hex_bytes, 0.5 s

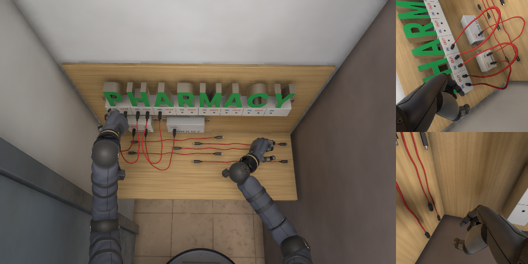R 289 1156 400, 81 58 6, -3 -6 100, 17, tips 14 24 125, 15 69 125, 6 44 74, -10 40 66, -21 39 59. L -299 935 420, -68 56 47, -69 -26 -68, 11, tips 15 -28 124, 15 -65 125, 7 -43 74, -10 -40 66, -21 -40 59. Base. Camera 1287, 0 92 39, 100 0 0

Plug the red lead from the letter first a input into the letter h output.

7E67FB85E8407E3833D20800800800800800800800800800800800800800800800800800800800800800E2F800800800800800800800800800800800800800800800800800800
